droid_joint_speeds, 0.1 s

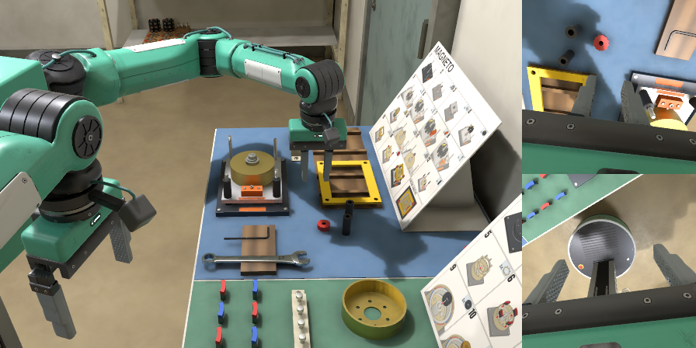R joints 109 40 -80 125 -65 99 -92, 404 -130 284, 0 0 -100, 0 -100 0, 110. L joints 68 68 -63 106 84 -98 -36, 541 413 111, 0 0 -100, -95 -31 0, 33. Torso joints 577. Base. Camera 730 -471 731, -27 78 -57, 95 31 -2

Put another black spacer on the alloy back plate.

[0.00, 0.00, 0.00, 0.01, 0.00, 0.00, 0.01, 0.00, 0.00, -0.50, -0.07, -0.61, -0.25, 0.06, -0.16, 0.70, 0.000, 0.000, 0.000, 0.00]
